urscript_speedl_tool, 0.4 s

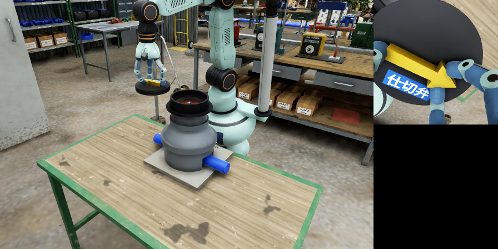R -147 348 979, -1 100 -1, -87 -1 50, 52, tips 0 -64 146, 16 11 147, -15 11 146. Base. Camera 732, 0 49 87, 100 -1 0

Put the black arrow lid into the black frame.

speedl(in_tool([-0.115, -0.198, 0.009, 0.00, 0.00, 0.19]), a=5)
rq_move(188)
set_thumb([0.000, 0.000, 0.000])
set_index([0.000, 0.000, 0.000])
set_middle([0.000, 0.000, 0.000])
set_base([0.000, 0.000, 0.000])
